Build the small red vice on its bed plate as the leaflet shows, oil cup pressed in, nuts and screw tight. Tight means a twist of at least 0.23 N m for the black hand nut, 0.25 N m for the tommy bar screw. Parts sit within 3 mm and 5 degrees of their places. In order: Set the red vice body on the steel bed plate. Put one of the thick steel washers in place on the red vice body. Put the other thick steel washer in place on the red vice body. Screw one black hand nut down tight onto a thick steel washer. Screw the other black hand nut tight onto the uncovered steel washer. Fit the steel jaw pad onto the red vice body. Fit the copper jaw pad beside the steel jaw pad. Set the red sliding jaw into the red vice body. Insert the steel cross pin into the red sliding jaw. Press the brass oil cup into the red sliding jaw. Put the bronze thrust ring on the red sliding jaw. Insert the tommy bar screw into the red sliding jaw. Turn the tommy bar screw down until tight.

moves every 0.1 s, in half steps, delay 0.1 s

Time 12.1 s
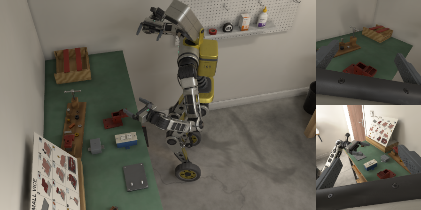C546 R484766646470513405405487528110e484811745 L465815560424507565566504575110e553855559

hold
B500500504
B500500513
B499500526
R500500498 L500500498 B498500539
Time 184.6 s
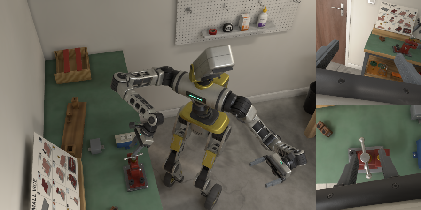C546 R469830495453586482464500593040e451778562 L611815451408507463463504593110e653855529

R506506511513500466500
R504508511513500468500
R504508511513500468500
R506508511513502468500
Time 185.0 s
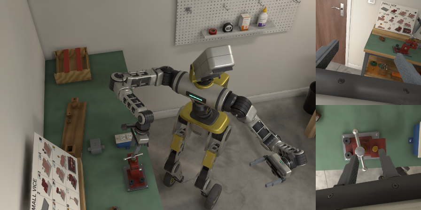C546 R470831497477597491464500593040e448781565 L611815451408507463463504593110e653855529

R506510509510502469500
R504514509509500475500
R503516507506500481500
R502510502504500491500
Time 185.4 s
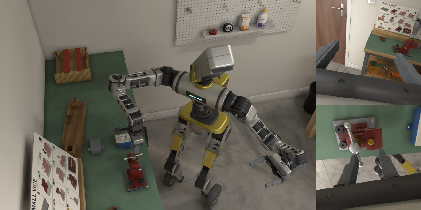C546 R472833499497600499464500593040e446785567 L611815451408507463463504593110e653855529

hold
hold
hold
R500500500500500500460
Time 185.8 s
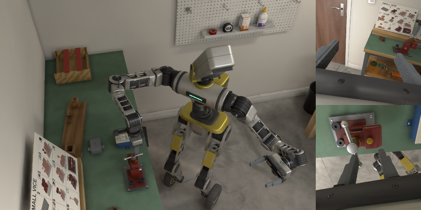C546 R472834499500600500464500593040e446786567 L611815451408507462463504593110e653855529

hold
hold
hold
R500508500
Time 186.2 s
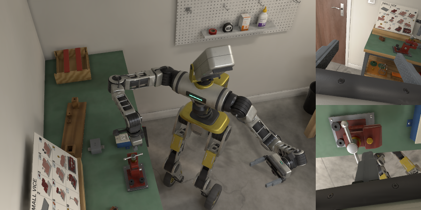C546 R472834500500600500464500593000e446786567 L611815451408507463463504593110e653855529

R500520500
R500528502
R500528502
R504518499
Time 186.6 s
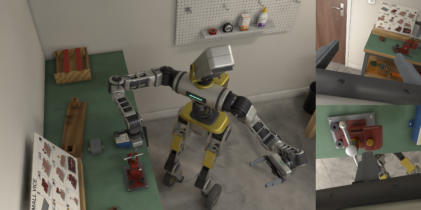C546 R472838500500600500464500593000e446787567 L611815451408507463463504593110e653855529

R511508494
R521502488
R525500478
R523500468
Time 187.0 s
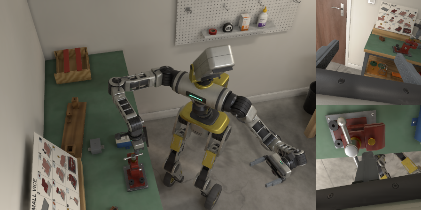C546 R474840498500600500464500593000e446788565 L611815451408507462463504593110e653855529

R517502458
R506500452
R487500453
R471500462
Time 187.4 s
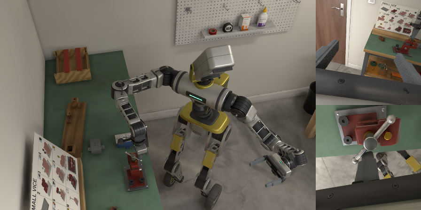C546 R477841489500600501464499593000e453789556 L611815451408507462463504593110e653855529

R458502473
R453502489
R452500505
R457500522
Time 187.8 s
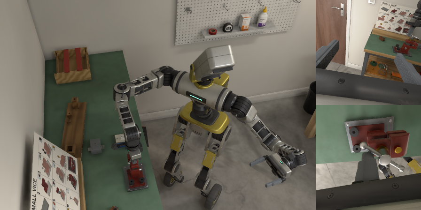C546 R469841484500600500464500593000e453789555 L611815451408507462463504593110e653855529

R464500536
R479500545
R496500550
R515502546
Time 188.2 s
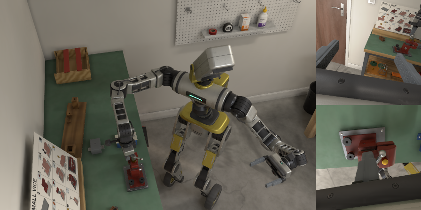C546 R462841492500600500464500593000e447790564 L611815451408507463463504593110e653855529

R529500538e486494528
R540500526e496490511
R549500512
R550502496
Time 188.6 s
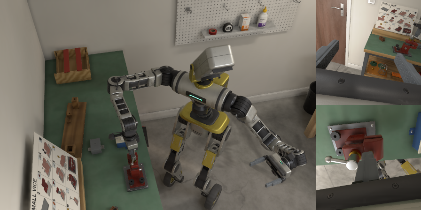C546 R469841499500600500465500594000e445788567 L611815451408507463463504593110e653855529

R545500478
R534502464
R519502455
R504500452
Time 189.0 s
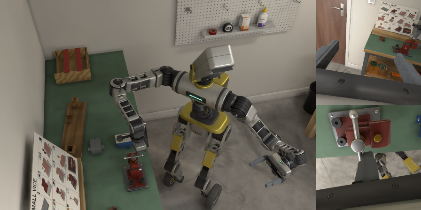C546 R477841495500600500464500593000e449788561 L611815451408507462463504593110e653855529

R487500454
R471502462
R458502473
R451500490
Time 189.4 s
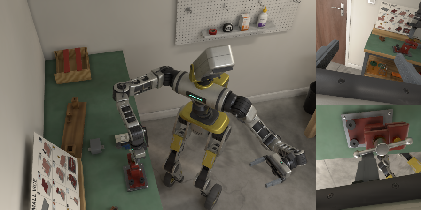C546 R474841485500600500464500593000e454789554 L611815451408507462463504593110e653855529

R450500506
R457502522
R466502536
R481500545
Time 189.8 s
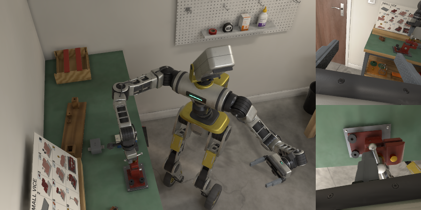C546 R464842487500600500464500593000e450790559 L611815451408507462463504593110e653855529

R494500550
R513500547
R531500539
R542500527
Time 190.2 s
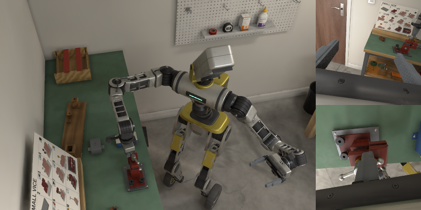C546 R464842497500600500464500593000e445789567 L611815451408507463463504593110e653855529

R549502512
R548500493
R545500478
R533500466
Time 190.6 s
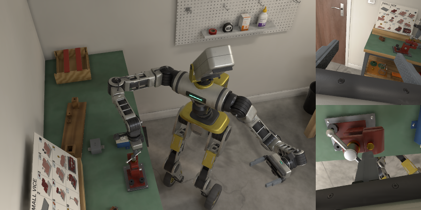C546 R474842498500600500464500593000e447789564 L611815451408507463463504593110e653855529

R519502455
R504502450
R487500453
R471500462
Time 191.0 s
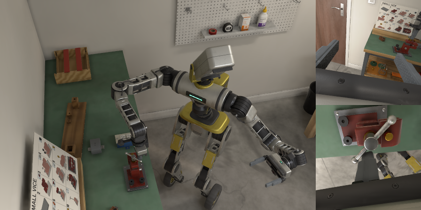C546 R477842489500600501464499593000e452789555 L611815451408507462463504593110e653855529

R458500473
R453502491
R450502506
R455502522
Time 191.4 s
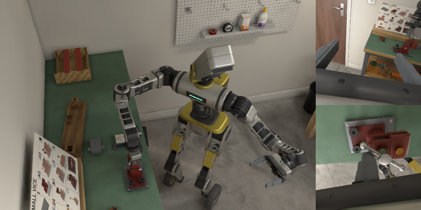C546 R470842484500600500464500593000e453790554 L611815451408507462463504593110e653855529

R464502536
R481500545
R496500550
R513500546e480494539
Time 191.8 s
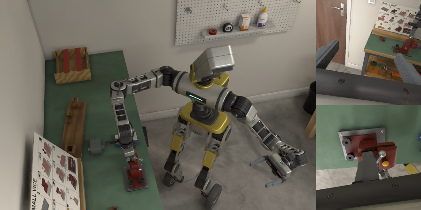C546 R462842492500600500464500593000e447790564 L611815451408507463463504593110e653855529

R529500538e486494528
R542500527e496494509
R549502512
R550502494
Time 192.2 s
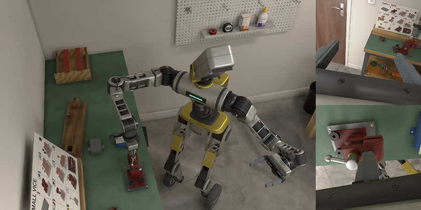C546 R469843499500600500465500593000e445789567 L611816451408507463463504593110e653855529

R545500478
R533500466
R519500455
R504500452
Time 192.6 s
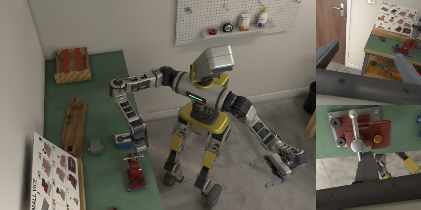C546 R477843495500600500464500593000e448789562 L611815451408507463463505593110e653855529

R485502452
R469502461
R458500473
R456500487
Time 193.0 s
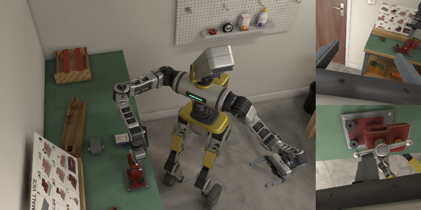C546 R474843485500600500464500593000e454790554 L611815451408507462463504593110e653855529

R462500498
R474502505
R487502504
hold
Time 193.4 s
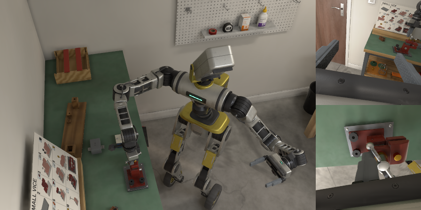C546 R467843484500600500464500593000e453790555 L611815451408507462463504593110e653855529

hold
hold
R491500506
R484500509
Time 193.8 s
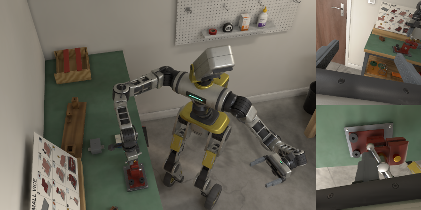C546 R467843485500600500464500593000e452790555 L611815451408507462463504593110e653855529

hold
R487500505
hold
hold
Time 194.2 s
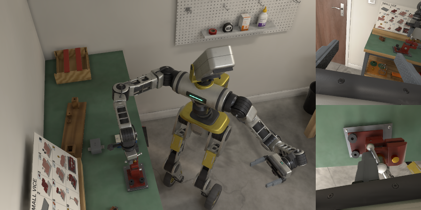C546 R466843485501600500464501593000e452790556 L612816451408507462463504593110e653855529

R496510499
R505516495
R509502496
R513474496
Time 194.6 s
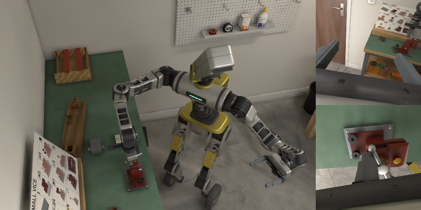C546 R467845485500600500464500593000e452791555 L611815451408507463463504593110e653855529

R511454496
R506452499 L502500500
R500462498
R500474500 L498500500
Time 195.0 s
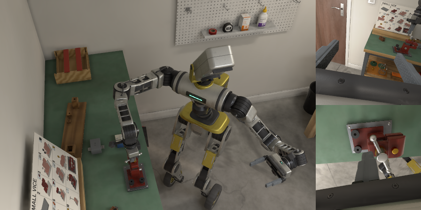C546 R468835484500600500464500593000e454786554 L611815451408507463463504593110e653855529

R500486500
hold
hold
hold
R501496506494494509540
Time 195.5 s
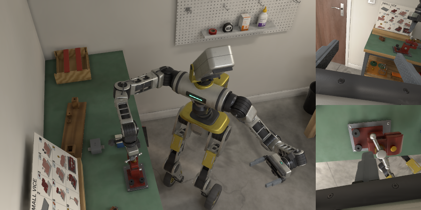C546 R468833484500600500464500593000e454786554 L611815451408507463463504593110e653855529

R502490513488490518540
R501484516485488524540
R501482516485486525540
R501482516482484527534
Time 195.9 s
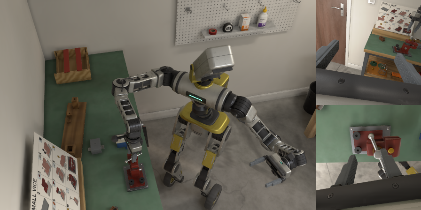C546 R469831487486599491457503590061e451782560 L611815451408507463463504593110e653855529

R502482519482484529500
R502480519482484529500
R503480517482484527500
R503480517484484527500e493478525
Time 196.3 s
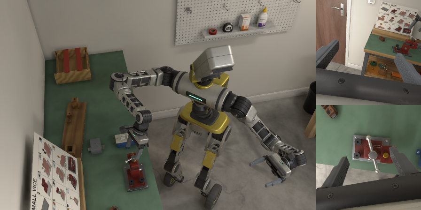C546 R469826490468591474445504584080e448778566 L611815451408507463463504593110e653855529

R503480517484484527500
R505478517482484527500
R505480517482486527500
R504484513487488522500
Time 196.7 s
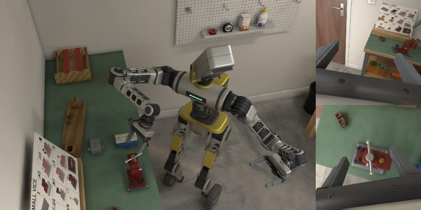C546 R470822494456580460436503577080e447775570 L611815451408507463463504593110e653855529

R502488509491490516500
hold
R500498502
hold
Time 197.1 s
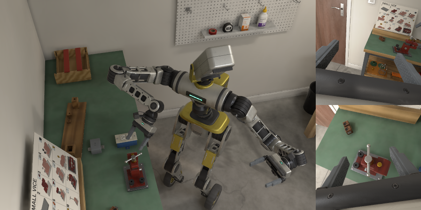C546 R470820496449571451430500572080e446774573 L611815451408507463463504593110e653855529

hold
hold
hold
hold
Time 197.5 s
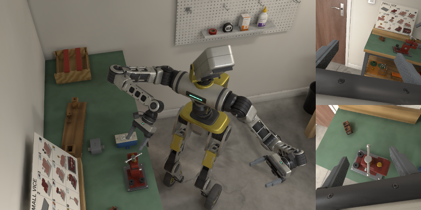C546 R470819496449571451431500572080e446774573 L611815451408507463463504593110e653855529

hold
hold
hold
hold
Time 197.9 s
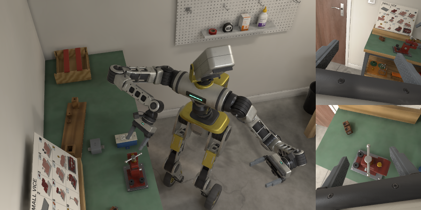C546 R470819496449571451431500572080e446774573 L611815451408507463463504593110e653855529

done
